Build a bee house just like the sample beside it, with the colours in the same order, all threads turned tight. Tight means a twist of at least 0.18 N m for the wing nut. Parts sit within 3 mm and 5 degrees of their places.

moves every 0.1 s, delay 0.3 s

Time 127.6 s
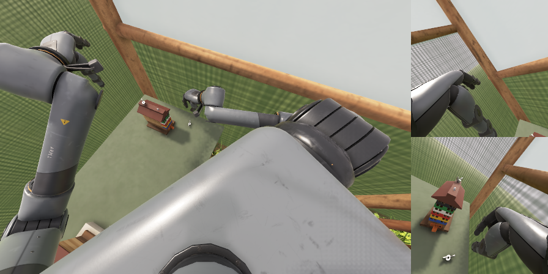C565 R479651360487599506427486567005t517531624i525562625m506544575r487540567e585595307 L414570343487587548538549422096t517513622i529394623m506393625r482393621e401597235

R497526497499495497500
R498514498
R500506499
hold
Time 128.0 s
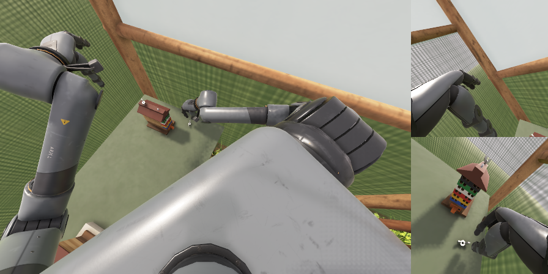C565 R477667358499600500416499555005t517531624i525562625m506544575r487540567e579596312 L414570343487587548538549422096t517513622i529394623m506393625r482393621e401597235

hold
hold
R499503503t500504499i500498499
R499508505t501508498i500494498m500500498r500500498
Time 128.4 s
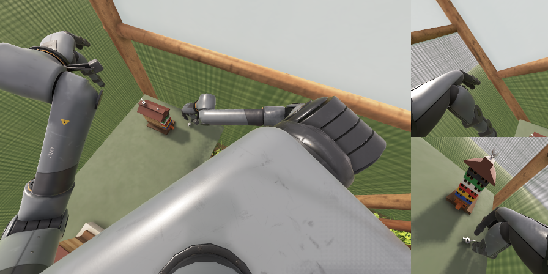C565 R477671358500600500415500553005t517531624i525562625m506544575r487540567e577597312 L414570343487587548538549422096t517513622i529394623m506393625r482393621e401597235

R499512505t500503500i500498500m500500499r500500499
R499513503t501504499i500496499m500500498r500500498
R500511501t500501501i500499501m500500501r500500501
R501508500t500502501i500498501
R500504500t499502501i500498501
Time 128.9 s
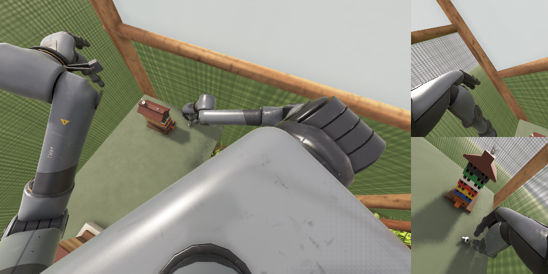C565 R477675360500600500415500553000t517536623i525558624m506544574r487540566e575599312 L414570343487587548538549422096t517513622i529394623m506393625r482393621e401597235

R500502500t500504500i500496500
Rt500505500i500495500
Rt500502499i500498499
Rt500505498i499494497m500500498r500500498
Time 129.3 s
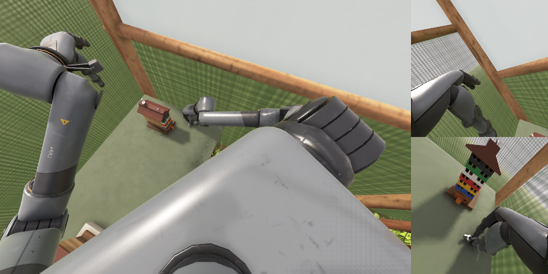C565 R477678360500600500415500553000t517538624i524556625m506544575r487540567e574600312 L414570343487587548538549422096t517513622i529394623m506393625r482393621e401597235

Rt501508497i499492496m500500497r500500497
Ri499493497
Rm500500497r500500497
Rm500500497r500500497
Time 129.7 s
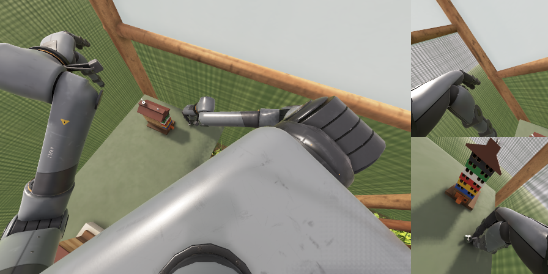C565 R477678360500600500415500553000t516540623i524554624m506544574r487540566e574600312 L414570343487587548538549422096t517513622i529394623m506393625r482393621e401597235

Rm500500497r500500497
R500499500m500500497r500500497
R500497500
R500493500t502507498m500500497r500501497
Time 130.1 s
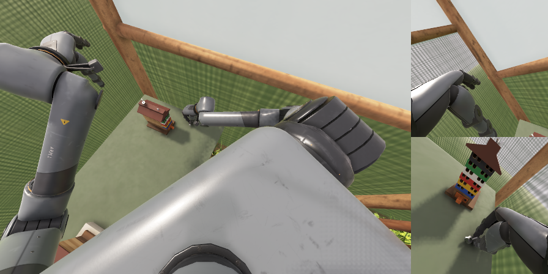C565 R477678360500600500415500553000t516540623i524553624m506544570r487540562e574600312 L414570343487587548538549422096t517513622i529394623m506393625r482393621e401597235

R500485500
R499476499500499500500m500500497r500501498e508488508
R496465499500497500500e509482513
R493456499500494500500e508477517
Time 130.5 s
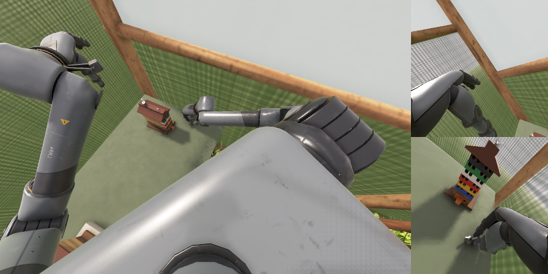C565 R477677360500600500415500553000t516540623i524553624m506544567r487541559e574599312 L414570343487587548538549422096t517513622i529394623m506393625r482393621e401597235

R490450499500490500500m500501499r500501499e506472522
R487448498500486500500e503468525
R482449497500483500500e497467526
R479453497501480501500
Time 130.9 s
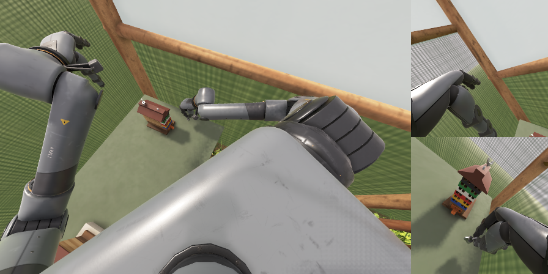C565 R475662360500600500413499549000t516540623i524554624m506544564r487542557e578592317 L414570343487587548538549422096t517513622i529394623m506393625r482393621e401597235

R477460497501477501500
R476465496500476500500
R474471497500476500500
R474478496500476501500
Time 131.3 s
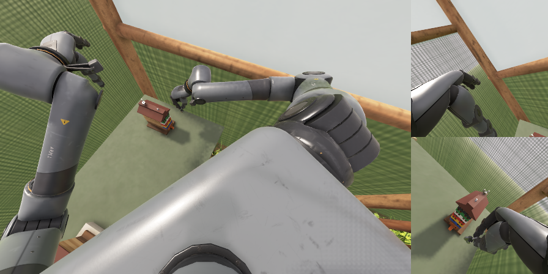C565 R467638359499600502402498522000t516540623i524554624m506545564r486542556e575576330 L414570343487587548538549422096t517513622i529394623m506393625r482393621e401597235

R474484496500476501500
R474488496500476501500
R473492496500476501500
R474496496500476501500
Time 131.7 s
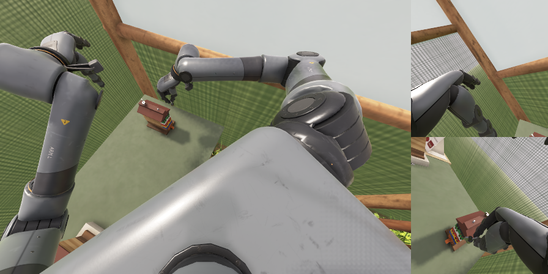C565 R455627357497600502401498485000t516540623i524554624m506545564r486542556e564572338 L414570343487587548538549422096t517513622i529394623m506393625r482393621e401597235

R476502496501478501500
R478506497501482501500
R484509497500488500500
R491509498500493500500
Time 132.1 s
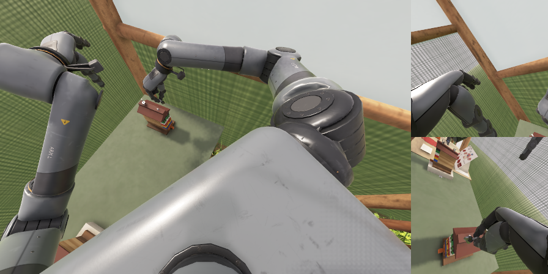C565 R444624355495600500413496451000t516540623i524554624m506545564r486542556e548573341 L414570343487587548538549422096t517513622i529394623m506393625r482393621e401597235

R496507499
R499504500
Rt503507498
hold
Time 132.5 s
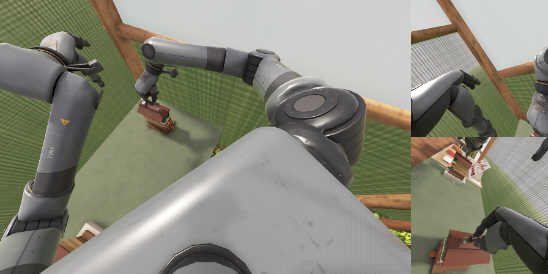C565 R438628354495600500422496437000t516540623i524554624m506545564r486542556e540575341 L414570343487587548538549422096t517513622i529394623m506393625r482393621e401597235

hold
R501501500
R502502499499500500500
R502503499
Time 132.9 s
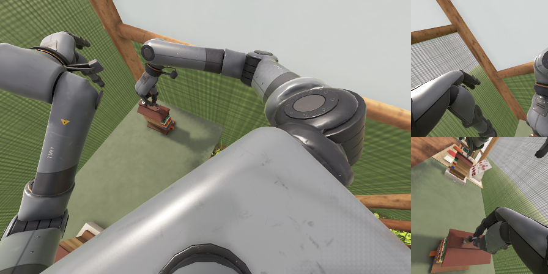C565 R438629354495600500422496437000t517540623i524554624m506545564r486542556e539575341 L414570343487587548538549422096t517513622i529394623m506393625r482393621e401597235

R502504499
R501505499
R500505500
R500506500499500500500
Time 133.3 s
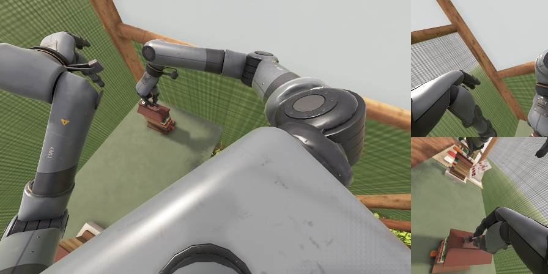C565 R438629354495600499422495437000t517540623i524554624m506545564r486542556e540575341 L414570343487587548538549422096t517513622i529394623m506393625r482393621e401597235

R500506500
R500505500
R500504500
R500503499
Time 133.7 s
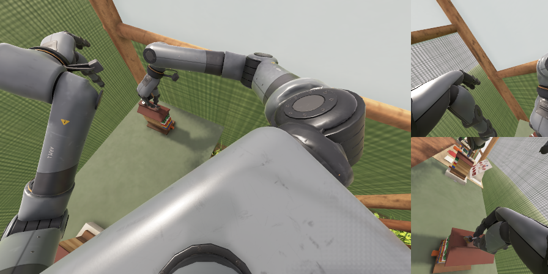C565 R438632354495600498422495437000t517540623i524554624m506545564r486542556e540577340 L414570343487587548538549422096t517513622i529394623m506393625r482393621e401597235

hold
R501499500
R501499500
hold
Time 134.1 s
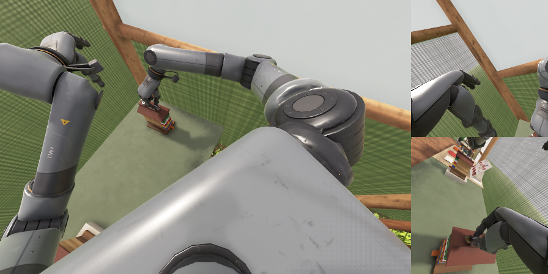C565 R438633354495600498422495437000t517541623i524554624m506545564r486542556e539577340 L414570343487587548538549422096t517513622i529394623m506393625r482393621e401597235

hold
hold
hold
R500498500
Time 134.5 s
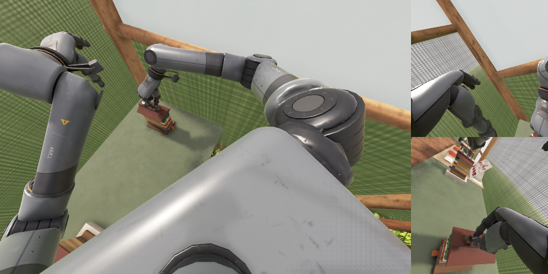C565 R438633354495600498422495437000t517541623i524554624m506545564r486542556e539577340 L414570343487587548538549422096t517513622i529394623m506393625r482393621e401597235

R500496500
R500492500
R500489500
R500491500
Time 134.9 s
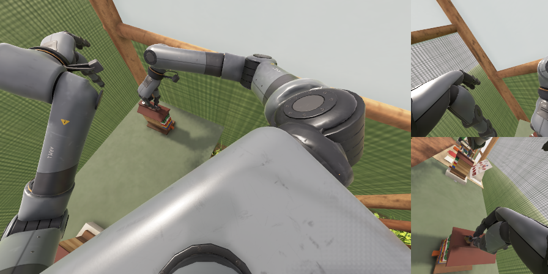C565 R438633354495600498422495437000t517541623i524554624m506545564r486542556e539577340 L414570343487587548538549422096t517513622i529394623m506393625r482393621e401597235

R500494499
hold
hold
hold
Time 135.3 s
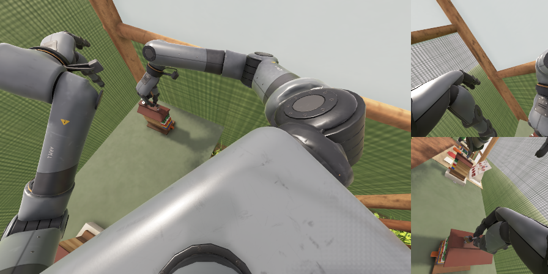C565 R438629354495600498422495437000t517540623i524554624m506545564r486542556e540575341 L414570343487587548538549422096t517513622i529394623m506393625r482393621e401597235

hold
R501502501500500502500
R500504501
R500505501499500502500
R500505500
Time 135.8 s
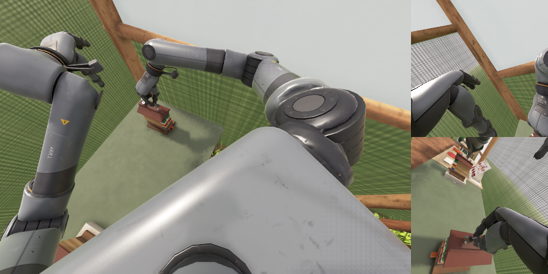C565 R438629354494600498422494437000t517540623i524554624m506545564r486542556e540576341 L414570343487587548538549422096t517513622i529394623m506393625r482393621e401597235

R500506500
R500506500
R500505499
R500505499
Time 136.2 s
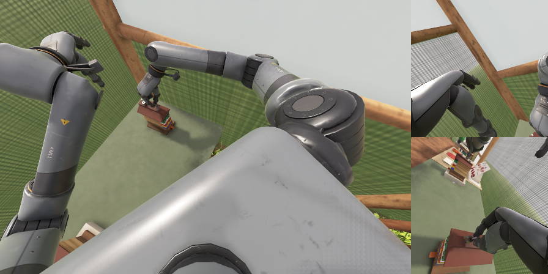C565 R438631354492600497423492437000t517540623i524554624m506545564r486542556e541577340 L414570343487587548538549422096t517513622i529394623m506393625r482393621e401597235

R500505500
R500504500
R500499500
hold
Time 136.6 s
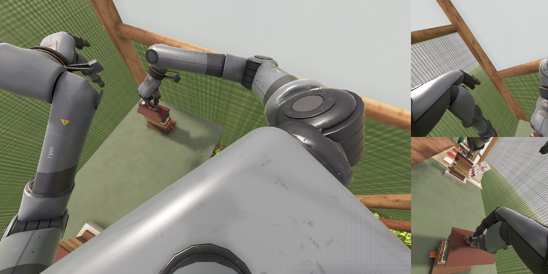C565 R438633354492600497422492437000t517541623i524554624m506545564r486542556e540578340 L414570343487587548538549422096t517513622i529394623m506393625r482393621e401597235

hold
hold
hold
hold
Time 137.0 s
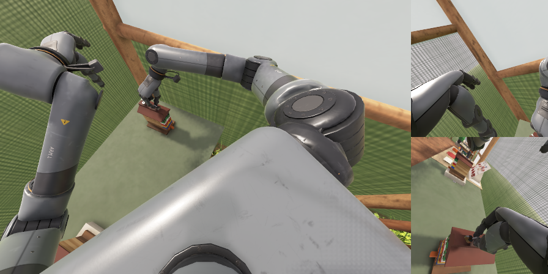C565 R438633354492600497422492437000t517541623i524554624m506545564r486542556e540578340 L414570343487587548538549422096t517513622i529394623m506393625r482393621e401597235

R501498500
R501496500
R500492499
R500490499
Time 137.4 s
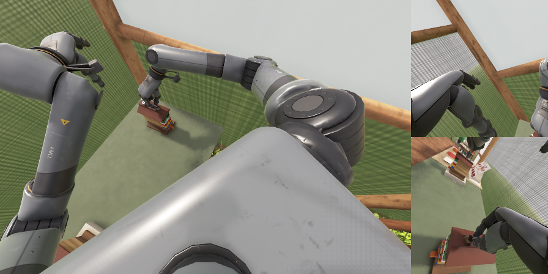C565 R438633354492600497422492437000t517541623i524554624m506545564r486542556e540578340 L414570343487587548538549422096t517513622i529394623m506393625r482393621e401597235

R500491500
R500493500
hold
hold
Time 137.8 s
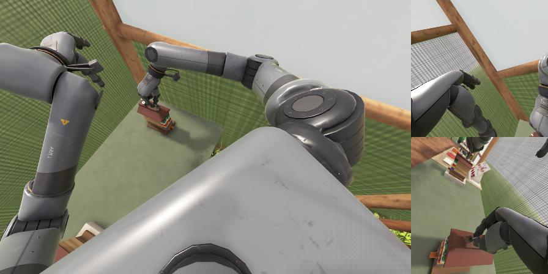C565 R438630354492600497422492437000t517540623i524554624m506545564r486542556e541577340 L414570343487587548538549422096t517513622i529394623m506393625r482393621e401597235

hold
R500501500501500500500
R499502499502500501500
R499504499
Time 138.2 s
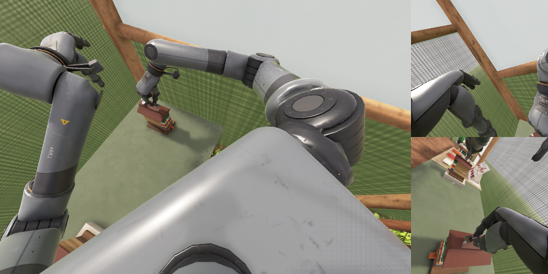C565 R438629354492600497422492437000t517540623i524554624m506545564r486542556e541576340 L414570343487587548538549422096t517513622i529394623m506393625r482393621e401597235

R499505500501500501500
R500506500
R500506500
R500506500
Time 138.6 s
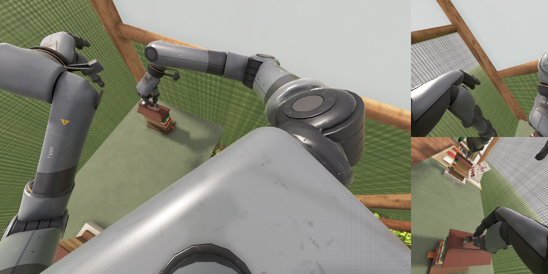C565 R438630354491600499423492437000t517540623i524554624m506545564r486542556e541577340 L414570343487587548538549422096t517513622i529394623m506393625r482393621e401597235

R500505500
R500505499
R500505499
hold
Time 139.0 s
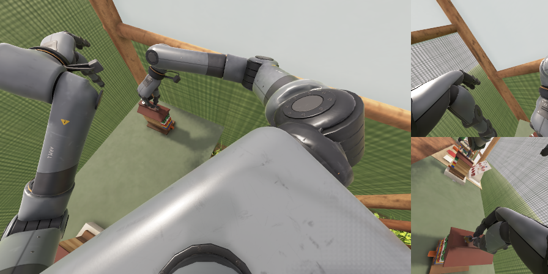C565 R438633354491600500423492437000t517540623i524554624m506545564r486542556e541578339 L414570343487587548538549422096t517513622i529394623m506393625r482393621e401597235

R500499500
hold
hold
hold
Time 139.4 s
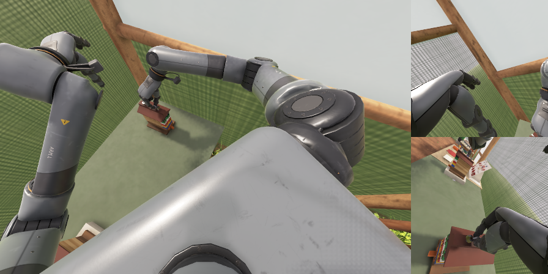C565 R438633354491600500423492437000t516541623i524554624m506545564r486542556e541578339 L414570343487587548538549422096t517513622i529394623m506393625r482393621e401597235

hold
hold
R501498499
R501495499
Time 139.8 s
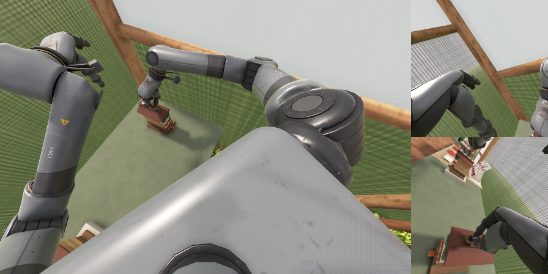C565 R438633354490600500423492437000t517541623i524554624m506545564r486542556e541578339 L414570343487587548538549422096t517513622i529394623m506393625r482393621e401597235

R500492500
R500490501
R500491500
R500494500
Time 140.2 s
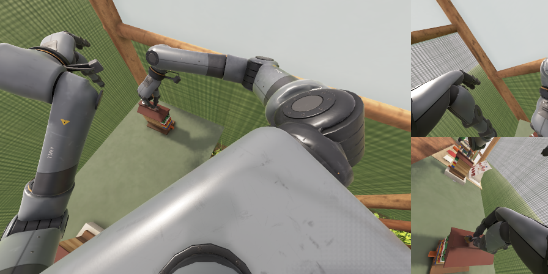C565 R438631354490600500423492437000t517541623i524554624m506545564r486542556e541578340 L414570343487587548538549422096t517513622i529394623m506393625r482393621e401597235

R500497500
hold
hold
R500501499500500501500
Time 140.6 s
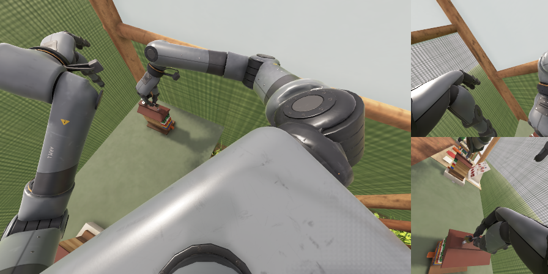C565 R438629354490600500423492437000t517541623i524554624m506545564r486542556e541577340 L414570343487587548538549422096t517513622i529394623m506393625r482393621e401597235

R499502499500500502500
R499504499500500502500
R499505499
R500505500500500501500
R500505500
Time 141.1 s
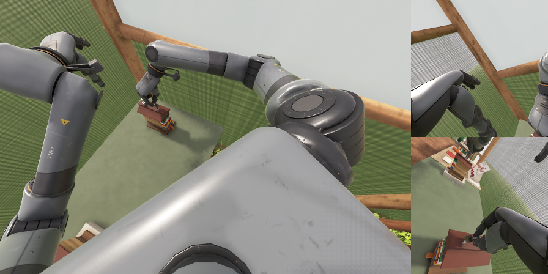C565 R438629354489599500423491437000t517541623i524554624m506545564r486542556e542577340 L414570343487587548538549422096t517513622i529394623m506393625r482393621e401597235

R500505500
R500505500
R500505500
R500505499
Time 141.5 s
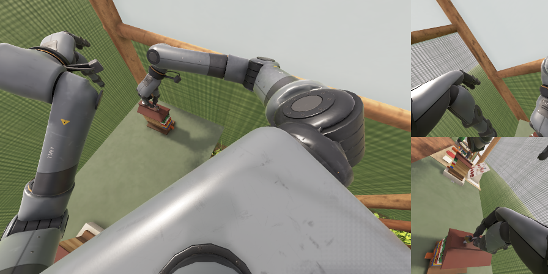C565 R437631353487599499423490437000t517541623i524554624m506545564r486542556e542579339 L414570343487587548538549422096t517513622i529394623m506393625r482393621e401597235

R500504499
hold
hold
hold
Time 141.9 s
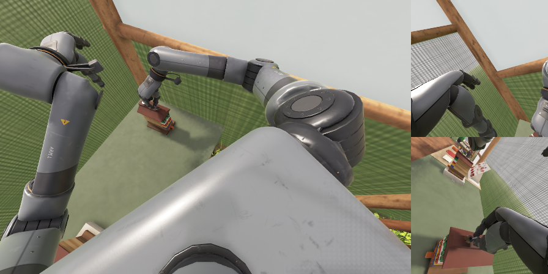C565 R437634353487599500423490437000t517541623i524554624m506545564r486542556e542580339 L414570343487587548538549422096t517513622i529394623m506393625r482393621e401597235

hold
Rt503505498i500495498
Rt501502499i500498499
Rt500499500i500501500
Rt500499500i500501500
Rt500498500i500502500
Rt500498500i500503500
Rt500493500i500506500m500500502r500499502
Rt501490500i501509500m500499505r500499505
Rm500498507r500499505
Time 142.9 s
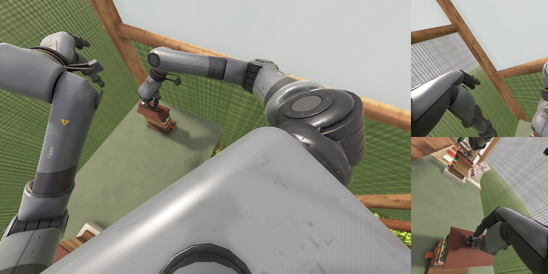C565 R437634353487599500423490437000t516538623i524555624m506545564r486542556e542580339 L414570343487587548538549422096t517513622i529394623m506393625r482393621e401597235

Rm500499507r500499506
Rt500498500m500500506r500499505
Rr500499504
hold
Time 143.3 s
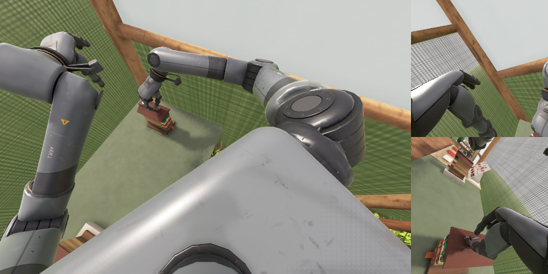C565 R437634353487599500423490437008t517529623i525564624m506543569r487541561e542580339 L414570343487587548538549422096t517513622i529394623m506393625r482393621e401597235

Rm500500501r500500501
R500499500r500500501
R501495500
R502491501500501499500t500496500i501504500
R506489502500504497500t500490500i501510500
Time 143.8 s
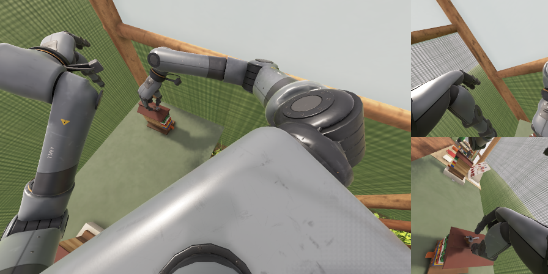C565 R437634353487599500423490437010t517528623i525565624m506544574r487540566e542580339 L414570343487587548538549422096t517513622i529394623m506393625r482393621e401597235

R510488504500507496500t500485500i501514500
R514491505500510494500t500483500i502517500
R516495506499511493500t500482500i502517500
R513499505499509495500t500486500i501514500
